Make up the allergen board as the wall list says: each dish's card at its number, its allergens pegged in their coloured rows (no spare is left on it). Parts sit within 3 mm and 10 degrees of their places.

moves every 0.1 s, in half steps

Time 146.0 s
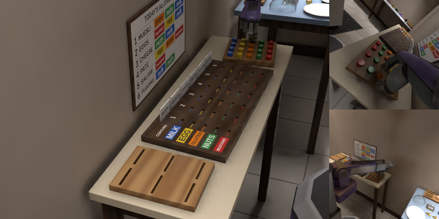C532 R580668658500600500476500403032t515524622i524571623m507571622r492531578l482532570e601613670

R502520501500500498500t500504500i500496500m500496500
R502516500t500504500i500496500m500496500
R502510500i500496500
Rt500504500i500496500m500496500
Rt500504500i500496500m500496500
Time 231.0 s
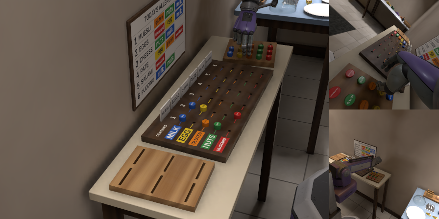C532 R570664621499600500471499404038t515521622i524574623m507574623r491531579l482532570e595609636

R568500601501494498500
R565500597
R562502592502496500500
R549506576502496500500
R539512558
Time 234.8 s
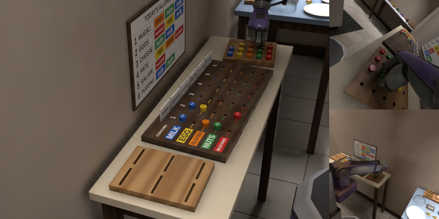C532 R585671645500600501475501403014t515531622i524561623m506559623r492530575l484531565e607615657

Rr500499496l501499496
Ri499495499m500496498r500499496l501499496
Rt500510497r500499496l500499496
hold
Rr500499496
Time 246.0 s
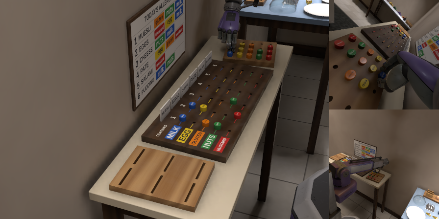C532 R557671641500600500475500403020t515530622i524566623m507564623r491531579l482532570e581616656

Rt500505500i500496500m500495500
Rt500500499i500496500m500499500
Rt500500499i500496499
Ri500496499
hold
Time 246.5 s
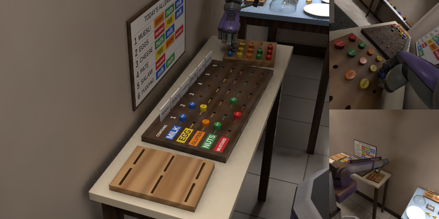C532 R557671641500600500475500403017t515530622i524561622m507562623r491531579l482532570e581616656

Rt501504499i499501500m499497499
Rt501509498i499499500m499494498r500499496l501499498
Rt501511497i499498500l501499496
Rt500509497i499496499r500499496
Rm500494498r500499496l502499496
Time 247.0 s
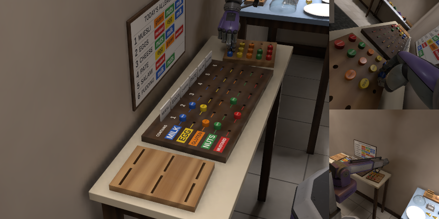C532 R557671641500600500475500403014t515532621i523561623m506561623r491530575l483531566e581616656

Rr500499496l501500496
Rt500509498i500496499r500499496l501500496
Rr500499496l501499496
Rr500499496l501500496
Rt500510497i499496499m500493497r500499496
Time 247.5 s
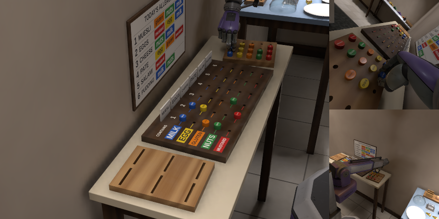C532 R557671641500600500475500403014t515532622i524561622m506561623r491529571l484530561e581616656

Rr500499496l500500498
Rr500500496l500500498
Rt500511496r500500496
Ri499495499
R500496502r500500497
R500492502
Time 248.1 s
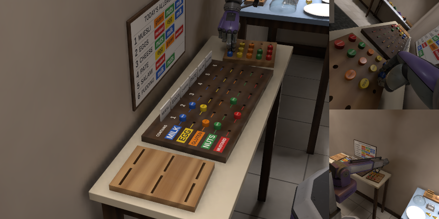C532 R557671641500600500475500403014t515532622i523561622m506561623r492528566l484531556e581616656

R502482500t500512496
R502466500m500492497r500501498
R501458494502500500500
R496456484r500501498
R487464464504502499500
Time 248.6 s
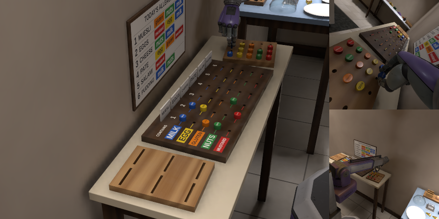C532 R556664640500600501475501403014t515532622i523561622m507561623r492529565l484531556e581610655

R475478438504504499500
R467490413506506499500
R461496400506506499500
R458498397508506498500
R458498393508508498500
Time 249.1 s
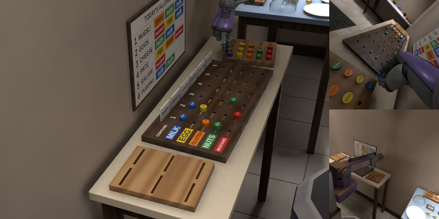C532 R548662620502600506472506404014t515532622i523561622m507561623r492529565l484531556e575606636

R458498393508508498500
R457498393506508499500
R457498393506506499500
R457498393508506498500
R457498393508508498500
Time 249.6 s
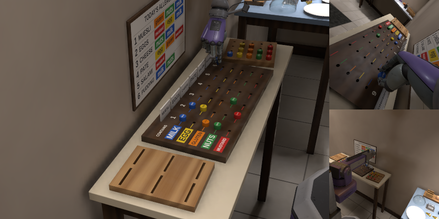C532 R538661595505599513466514407014t515532622i523561622m507561623r492529565l484531556e566605611

R458500395508508498500
R459500393506508499500
R460498394506506499500t499512496
R458498397506506499500
R459498401506506499500
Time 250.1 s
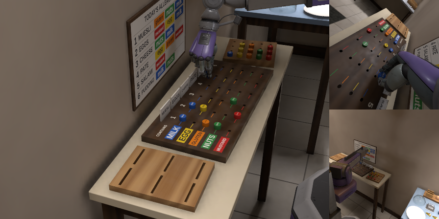C532 R528662570509598519461521410014t514532622i523560622m507561623r492529565l484531556e556604587

R465498414506506499500
R473498432504504499500
R483504455502504500500
R492516475
R497524488
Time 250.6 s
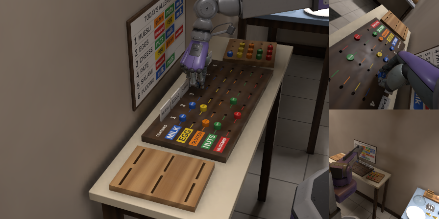C532 R521663555511597522458524413014t514532622i523560622m507561623r492529565l484531556e549605573

R501524498
R502518501
R502510501
hold
hold
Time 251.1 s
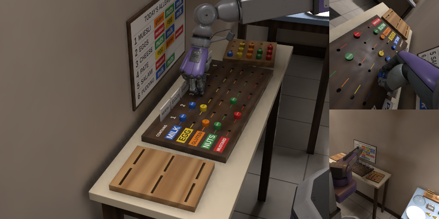C532 R521667554510597522458524412014t514532622i523560622m507561623r492529565l484531556e549609572

R502498501
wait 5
R503496503
Rt501512496i500495499m499491496
hold
hold
hold
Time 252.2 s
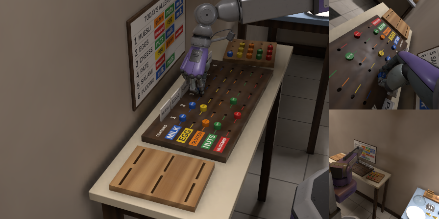C532 R521667554510597522458524412013t514532622i524560622m506561623r492529565l484531556e549608573

R502500500
R502502500
R502504500
R502502500
R501502498
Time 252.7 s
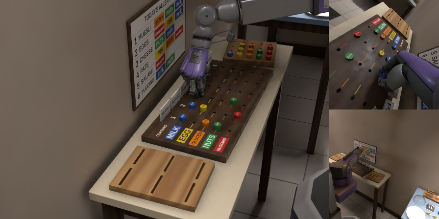C532 R521668554510597522458524412013t514532622i524560622m506561623r492529565l484531556e549609572

R501500498499498502500
R500502500497498503500
R503500503491500504500
R504502507483500508500
R507502511476500512500t502513496
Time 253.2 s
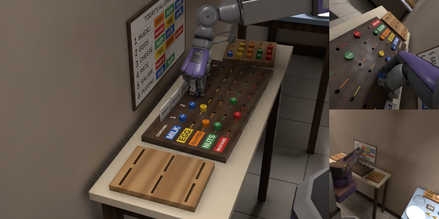C532 R521669554506599515458516411013t514532622i524559622m506561623r492529565l484531556e551611575

R507506513474500512500
R507508513474500511500
R506508509482500509500
hold
R503502503
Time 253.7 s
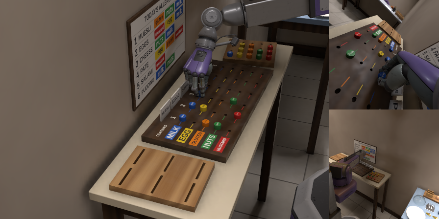C532 R522671555500600500457500410013t515532622i524559622m506561623r492529565l484531556e555616583

R502500501
hold
hold
hold
R502496501t501506498i499498499m500496498r500500499
Rt500499500i500499500m500499500r500500501l501500500
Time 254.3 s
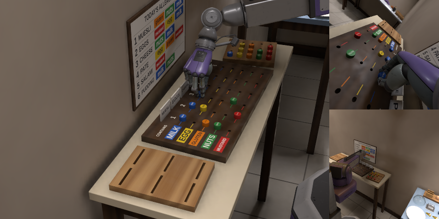C532 R522671555500600500457500410014t515532622i524560622m506561623r492529565l484531556e555616583

Ri500501500m500501500r499500500l499500500
R502496501498500500500r500500499l499500500
Rt500500499i500501501m500501500r500500499l500500501
Rt500499500i500501501m500501500l501500500
R502494501t500495500i500506501m500505500r500500501l501500501
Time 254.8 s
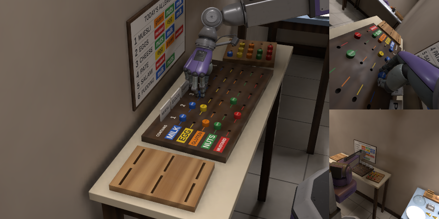C532 R522671555500600499457499410018t515530622i524562623m506564623r492529565l483531556e556616584

R502488501t500493500i500512500m500510499r500500503l500499505
R503474503t500491500i500513500m500510499r499502509l499500509
R504466509t500494500i500508500l500500508
R515466529500498500500r500501506l500502508
R527472551r500501503
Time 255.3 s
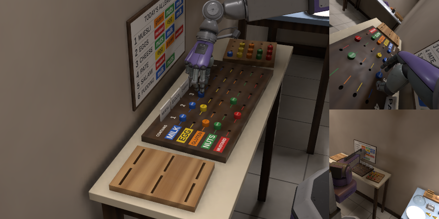C532 R524665559500600499458499409038t515521622i524575623m506574622r492530575l483531566e556612585

R540482579500496500500r500501503l500501505
R548492595500494500500l500501502
R553498609502494500500r500500502l500501502
R556498610502494500500l500501502
R556498612502492500500
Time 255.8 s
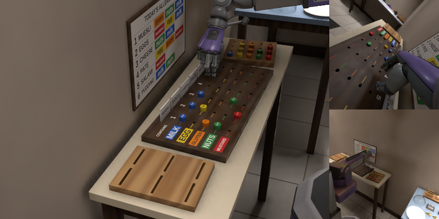C532 R535664582499600500462499408039t515520622i524575623m506574622r492531579l482532570e566610604

R556498610500492498500
R556498610500494498500l500500501
R554498610501494498500
R554498610502494500500
R554498612502492500500
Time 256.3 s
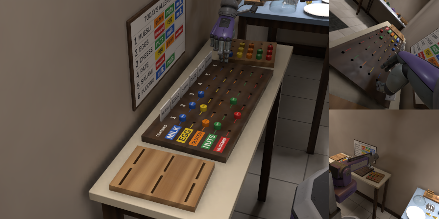C532 R548664608499600499467499406039t515520622i524575623m506574622r492531579l482532570e576609626

R556498610502492500500
R556498610
R556498610501494498500
R554500610501494498500
R553500607501492498500
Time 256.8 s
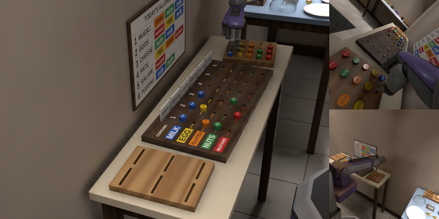C532 R559663631500600500471500404039t515520622i524575623m506574622r492531579l482532570e585609647

R548500597502494500500
R540506581502494500500
R530512563
R518514539
R512512522500498500500
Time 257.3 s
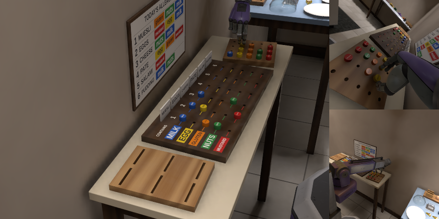C532 R568665649500600500475500403039t515520622i524575623m506574622r492531579l482532570e591611662

R506508509
R503504503
hold
hold
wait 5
R501500498
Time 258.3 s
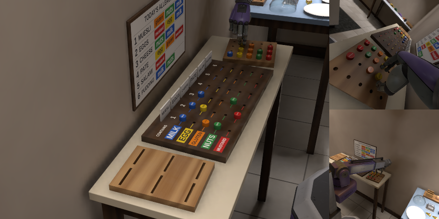C532 R568667650500600500476500403039t515520622i524575623m506574622r492531579l482532570e591612663

hold
hold
hold
R502504500t500502500i499494499m500499500
R502510500t500505500i499490499m500496500
R502518500i500492499
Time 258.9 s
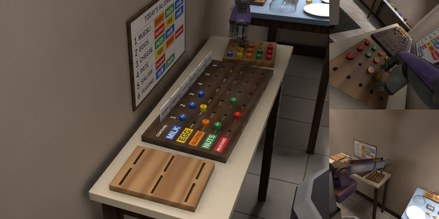C532 R568668649500600500476500403034t515522622i524570623m506573622r492531579l482532570e591613663

R502520500t500504500i500496500m500496500
R502518500t500504500i500498500m500496500
R500510500t500504500m500496500
Rt500504500i500497500m500496500
Rt500504500i500497500m500496500
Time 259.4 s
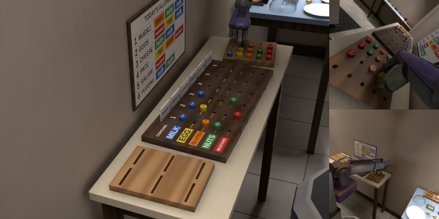C532 R568671649500600500476500403022t515528622i524564623m506567622r492531579l482532570e591616663

Rt500504500i500497500m500496500
Rt500505500i500497500m500496501
Rt500505500i500497499m500496500
Rt500499500i500501500m500495500
Rt501504499i500499500m500498499r500500499
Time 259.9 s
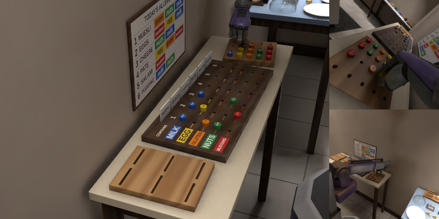C532 R568671649500600500476500403016t515531623i524562622m506562623r492531579l482532570e591616663

Rt501509496i499496499m500497498r500499497l500500498
R502500501t501514495i499494499m500495497r500499496l501499496
Rt501511496i499496499m500496498r500499496l502499496
Rt501509497r500499496l502499496
Ri499495499m499495498r500499496l501499496
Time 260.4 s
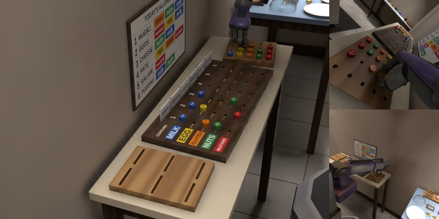C532 R568671649500600500476500403014t515533621i524562623m507562623r492530575l483531566e591616663

Rt501509497r500499496l501499496
Rt501510497r500499496l501499496
Rr500499496l501500496
Rr500499496
Rt500510497r500499496l500500498
Rr500499496l500500498
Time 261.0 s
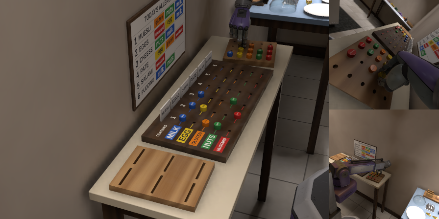C532 R568671649500600500476500403014t515533622i523561623m506562622r492528569l484530559e591616663

hold
hold
R502494500r500501498l500501500
R502488500
R502474500
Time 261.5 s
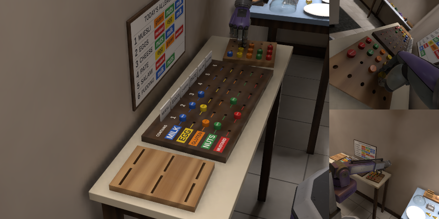C532 R568671649500600500476500403014t514532622i523561623m506562622r492528566l483531557e591615663

R500462498t501511497i499495499r500500497
R495454489502502500500m500494498
R491458471
R480470443503504497500t501512496r500501498
R470484419506506499500
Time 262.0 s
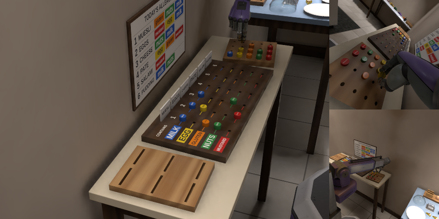C532 R566662644501600501474502403014t514532622i523561623m506561623r492528564l483531556e590608658

R463494398508508498500
R461498390510508498500t501513496i499494499
R458500387510508498500
R458498387508508498500
R458498387508508498500
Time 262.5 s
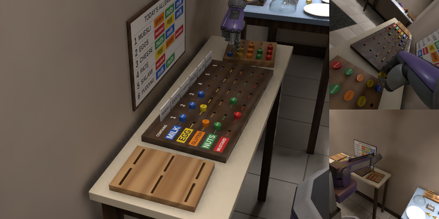C532 R558662622503600509469509405013t514533622i523561623m506561623r492529564l483531556e583605633

R458498387508508498500
R458500387508508498500
R458500385508508498500
R458498387508508498500
R456498387508508498500
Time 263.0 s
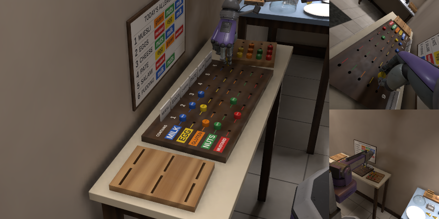C532 R547662592507598517463518409013t514533622i523561623m506561623r492529564l483531556e574604607

R459498393508506498500
R463500400506506499500
R470500419504506499500
R477502440504504499500
R487510464502502500500
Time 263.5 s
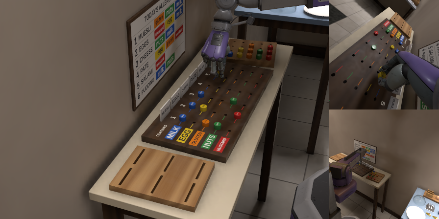C532 R538662570510597522459524412013t514533622i523561623m506561623r492529564l483531556e566604586

R495520481500502500500
R501526494
R501524498
R500514502
hold
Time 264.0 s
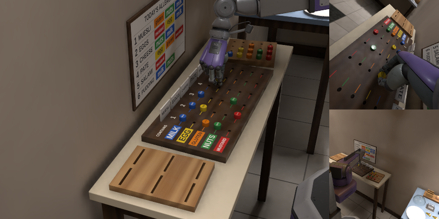C532 R537667568511597522458524412013t514533622i523561623m506561623r492529564l483531556e565608584

R502500501
hold
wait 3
R502500500
R502504500498500499500
R501504498
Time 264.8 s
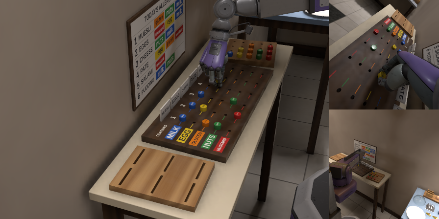C532 R537668567511597521458524412013t514533622i523561623m506561623r492529564l483531556e565609584

R500504498
R500502498
R500502498
R502500500497500503500
R502502501491500504500
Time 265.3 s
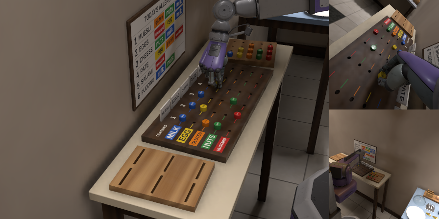C532 R537669567511597520458522412013t514532622i523560622m506561623r492529564l483531556e564610584

R506502507483500508500
R505504511476500512500
R505506513474500512500
R507508513474500512500
R506508509482500509500
